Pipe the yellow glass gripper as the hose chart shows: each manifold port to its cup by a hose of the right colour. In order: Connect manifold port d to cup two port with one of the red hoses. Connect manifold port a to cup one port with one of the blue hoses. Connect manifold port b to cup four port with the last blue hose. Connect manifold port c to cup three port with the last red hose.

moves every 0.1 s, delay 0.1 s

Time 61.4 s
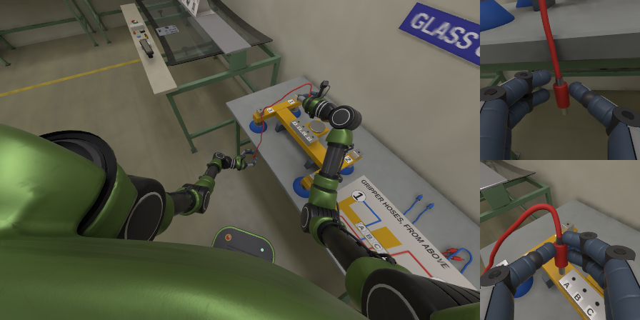C560 R575617396515539591599500484007t500488643i512511646m488513646e568645273 L522718382577523560556522420018t500517645i512482646m488482646e457651293

Lt500495500i500504500m500504500
Lt500495500i500504500m500504500
Lt500499500i500501500m500504500
Lt500488495i500509497m500508497
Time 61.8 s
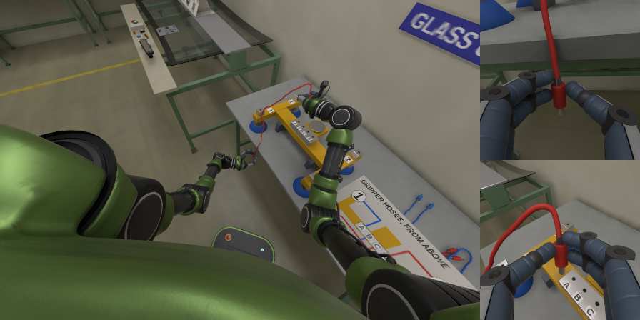C560 R575617396515539591599500484007t500488643i512511646m488513646e568645273 L522718382577523560556522420012t500514646i512485647m488485647e457651293

Lt500476487i500518492m500518492
Lt500468480i500525488m500525488
hold
Lt500471482
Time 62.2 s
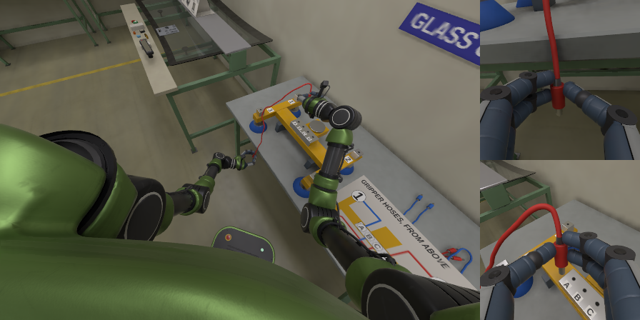C560 R575617396515539591599500484007t500488643i512511646m488513646e568645273 L522718382577523560556522420007t500510644i512486646m488485647e457651293

Lt500472483
hold
hold
hold
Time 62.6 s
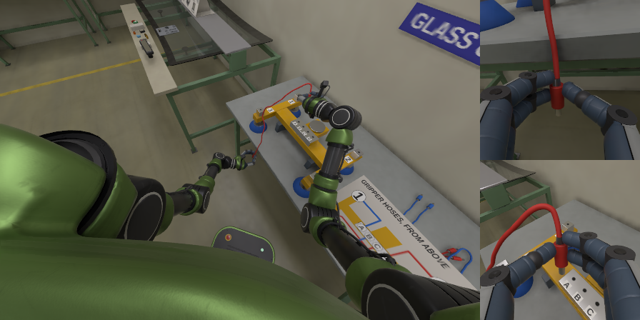C560 R575617396515539591599500484007t500488643i512511646m488513646e568645273 L522718382577523560556522420007t500510643i512486646m488485647e457651293

hold
R503500497 L492494494
R506501494 L483489489
R511502490500501500500 L473480483
R515502487500502500500 L467470479
R521504483500506500500 L465456479
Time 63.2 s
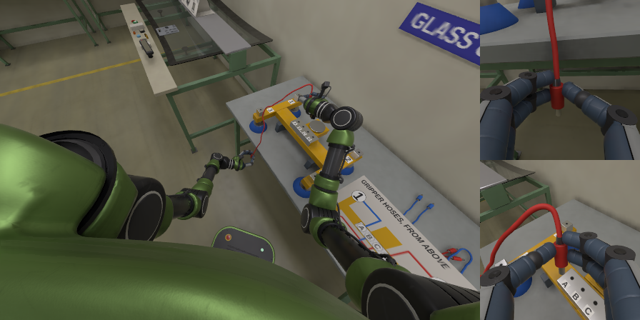C560 R577618394516539591599500483007t500488643i512511646m488513646e568646271 L517715379577523560556522420007t500510643i512486646m488485647e454654284

R526506480500510500500 L468442481501501499500
R530507477501515499500 L479429485501503498500
R532507476501518499500 L493420489502504497500
R531508476502521498500 L510416493502505496500
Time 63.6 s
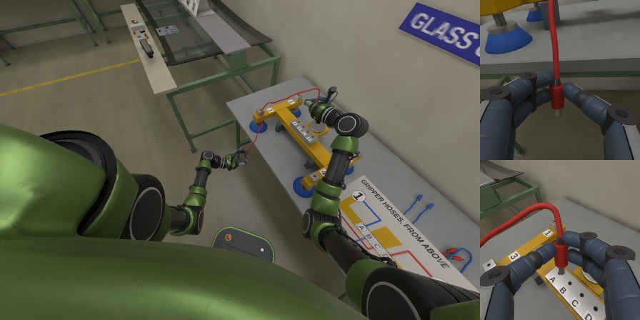C560 R585620389525538589596500473007t500488643i512511646m488513646e568648265 L508698374578522559555522419007t500510643i512486646m488485647e452656272

R531508477503522497500 L524416496502505496500
R530508477504523496500 L538419497502505495500
R529507477505523495500 L548425496502506495500
R529507477505523494500 L557432493502506494500
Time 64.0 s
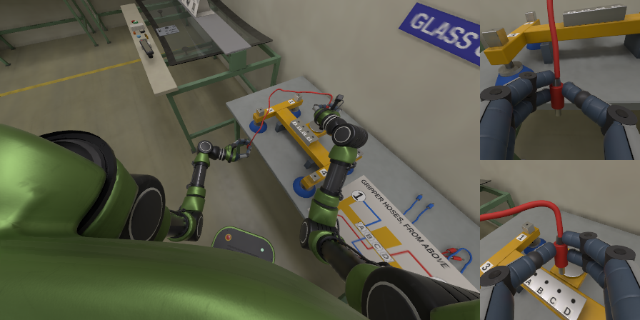C560 R596623382546535582587498452007t500488643i512511646m488513646e565652258 L515672373581519555552521417007t500510643i512486646m488485647e453656271

R530507477506523493500 L564438490502507494500
R531508476507523492500 L570447485501507493500
R531509476508522491500 L574453481501508493500
R532509475509521490500 L576461474500508492500
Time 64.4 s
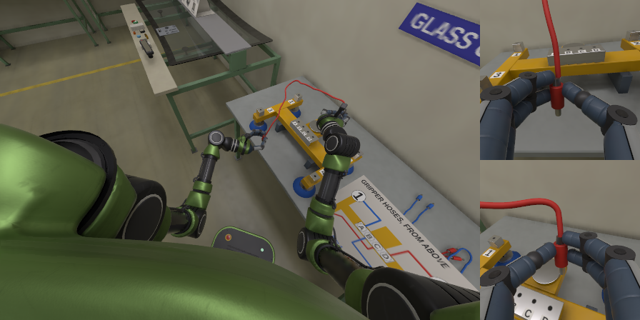C560 R606625375567526570573496432007t500488643i512511646m488513646e563654251 L535654370586513550547520414007t500510643i512486646m488485647e456656276

R534510474509519488500 L575466468500509492500
R535509473509517488500 L571469463500509493500
R535509473508514488500 L564470460500508493500
R532509475507511489500 L553469461500507494500
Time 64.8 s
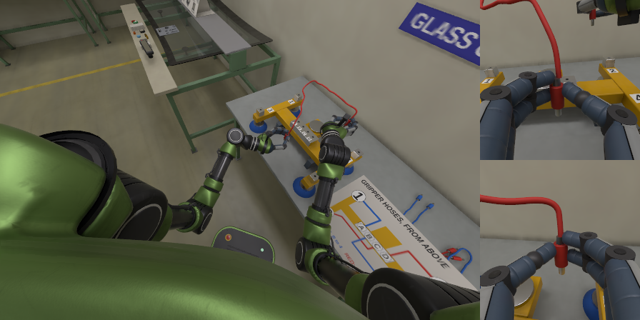C560 R618628366583510555556496417007t500488643i512511646m488513646e561655243 L561642360591506541540516410007t500510643i512486646m488485647e461655279

R529508478505508491500 L541470464499506495500
R524506482504506493500 L529471470499505496500
R518504486503504495500 L519474476
R511503490 L511482484
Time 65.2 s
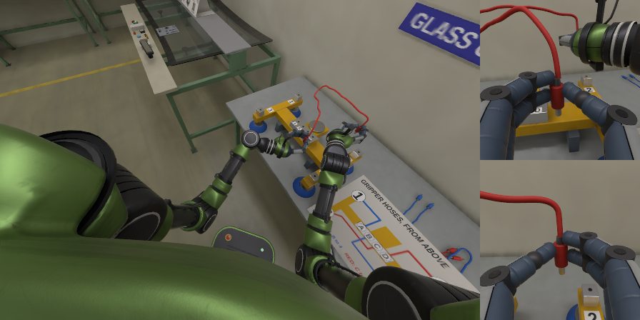C560 R626630360587501549549495413007t500488643i512511646m488513646e560656239 L571634351593502537536513408007t500510643i512486646m488485647e464655279

hold
R502499497 L501496496500501499500
hold
R500499499
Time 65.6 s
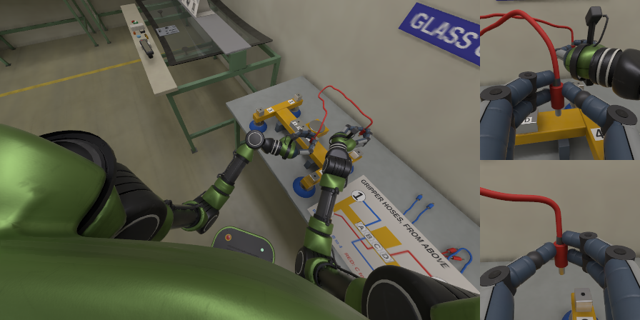C560 R628631359588499548548496412007t500488643i512511646m488513646e560656238 L573631348593501535535513407007t500510643i512486646m488485647e465654279

hold
hold
hold
hold
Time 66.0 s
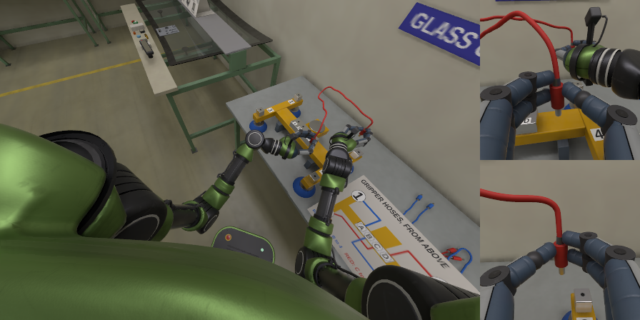C560 R628631359588499548548496412007t500488643i512511646m488513646e560656238 L573631348594501535535513407007t500510643i512486646m488485647e465654279

hold
hold
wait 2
B501501499
B503506496
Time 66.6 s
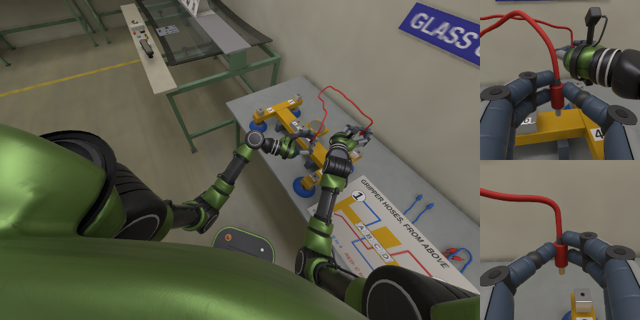C560 R628631359588499548548496412007t500488643i512511646m488513646e560656238 L573631348594501535535513407007t500510643i512486646m488485647e465654279

B507512492
L497499501 B511519487
B515526483
B519532479
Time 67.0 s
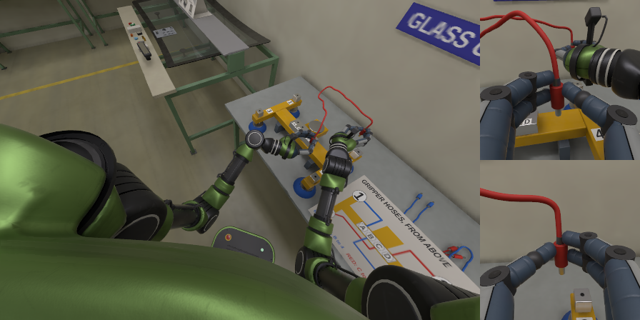C560 R628631359588499548548496412007t500488643i512511646m488513646e558656240 L573631348594501535535513407007t500510643i512486646m488485647e463654282

B523537475
B526542471
B528547467
B531551464
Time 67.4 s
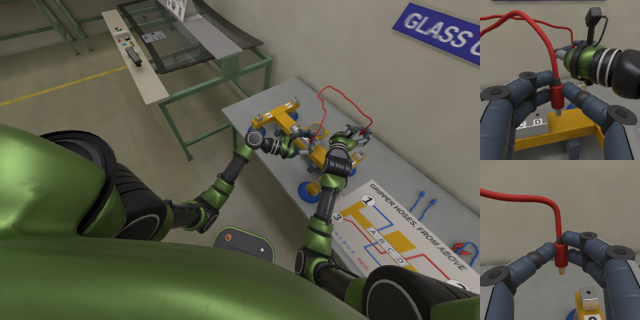C560 R628631359588499548548496412007t500488643i512511646m488513646e558656240 L573631348594501535535513407007t500510643i512486646m488485647e463654282

B534555462
B536558460
B537560458
B539562457
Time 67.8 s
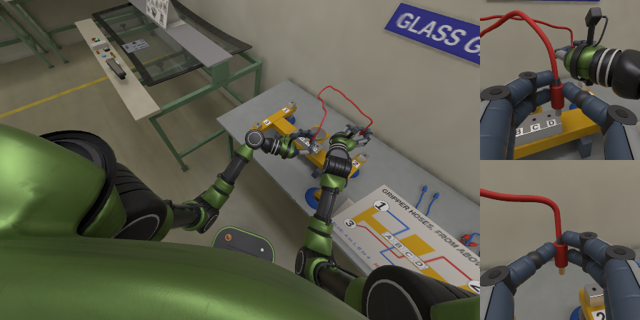C560 R628631359588499548548496412007t500488643i512511646m488513646e558656241 L573631348594501535535513407007t500510643i512486646m488485647e463654283

B540563456
B540564456
B540563456
B539563457
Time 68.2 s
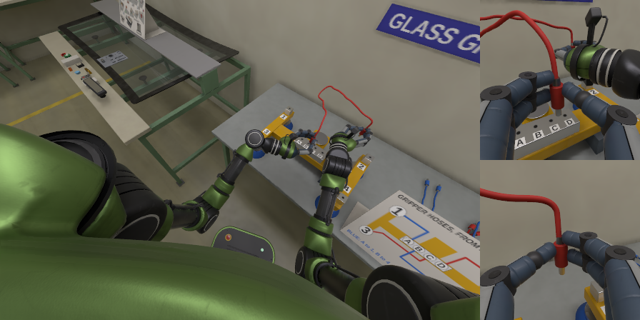C560 R628631359588499548548496412007t500488643i512511646m488513646e558656240 L573631348594501535535513407007t500510643i512486646m488485647e463654283

B538561457
B536559459
B535556461
B533553464
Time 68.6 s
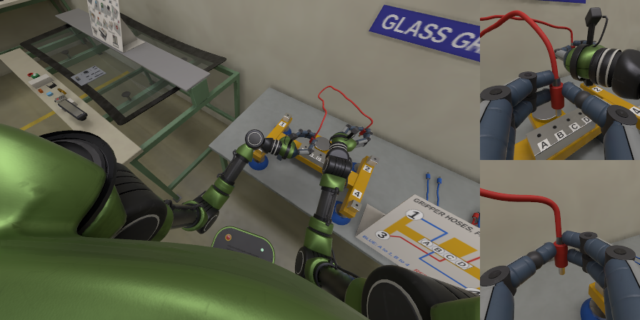C560 R628631359588499548548496412007t500488643i512511646m488513646e559656240 L573631348594501535535512407007t500510643i512486646m488485647e464654282

B530549466
B527544469
B523539473
B520533477
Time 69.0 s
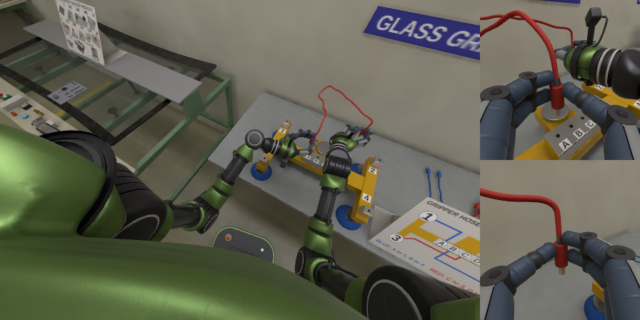C560 R628631358588499548548496412007t500488643i512511646m488513646e560656239 L573631348594501535535512407007t500510643i512486646m488485647e464654280

B516527481
B513521485
B509515490
B505509494
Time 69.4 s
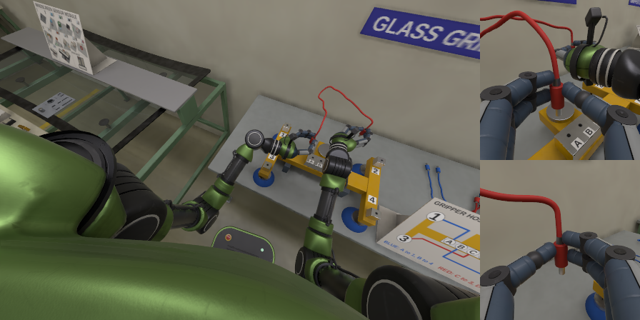C560 R628631358588499548548496412007t500488643i512511646m488513646e560656238 L573631347594501535535512407007t500510643i512486646m488485647e465654279

hold
hold
hold
hold
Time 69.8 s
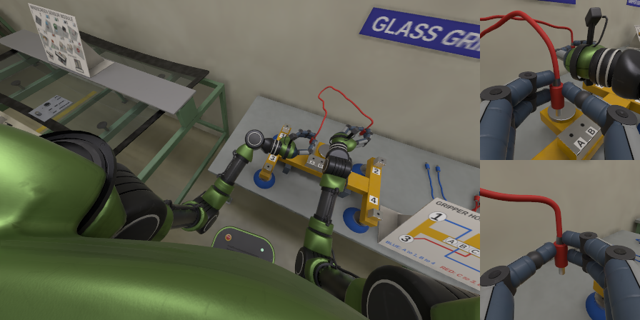C560 R628631358588499548548496412007t500488643i512511646m488513646e560656238 L573630348594501535535513407007t500510643i512486646m488485647e465654279

hold
hold
hold
L499499498501500500500
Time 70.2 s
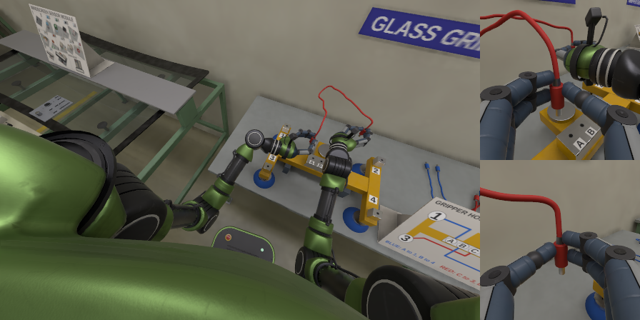C560 R628631359588499548548496412007t500488643i512511646m488513646e560656238 L573631348594501535535513407007t500510643i512486646m488485647e465654279

hold
hold
hold
hold
